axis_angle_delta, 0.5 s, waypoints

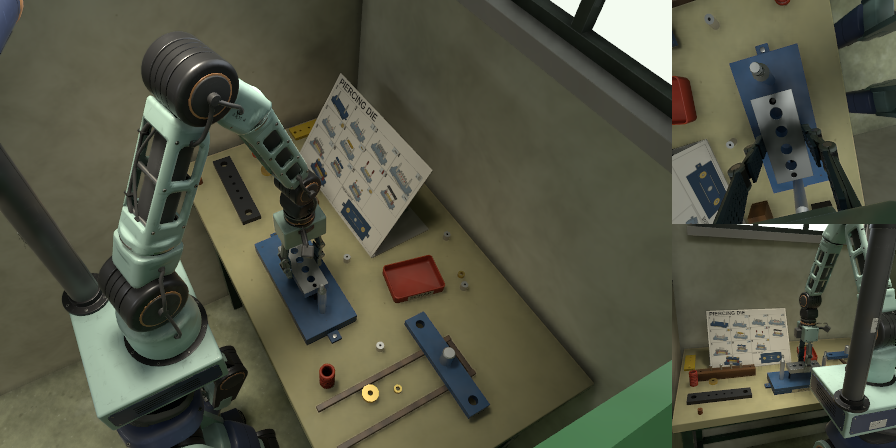R 345 80 95, 0 0 -100, -100 1 0, 60. Base. Camera 91 -506 1099, 30 52 -80, 88 -48 2

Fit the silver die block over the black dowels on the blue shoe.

position: -0.1 0.0 -0.3; gripper: 5.0
